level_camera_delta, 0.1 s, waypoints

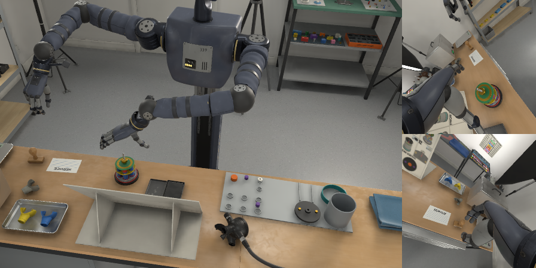R -598 878 1135, 0 100 0, -27 0 -96, 31, tips 14 24 124, 24 70 125, 6 70 125, -10 40 66, -21 39 59. L -257 938 983, 0 100 -2, 100 0 -7, 96, tips 15 35 109, 21 -128 109, 4 -128 111, -12 -129 107, -30 -122 88. Base. Camera 1112, 2 66 75, 100 -3 0

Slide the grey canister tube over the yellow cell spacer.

R501500499499499500501t499500500i500500500m500501500l499500499 L551499492500502500500t500489508i500512510m500513510r500513510l501510510 B500500500
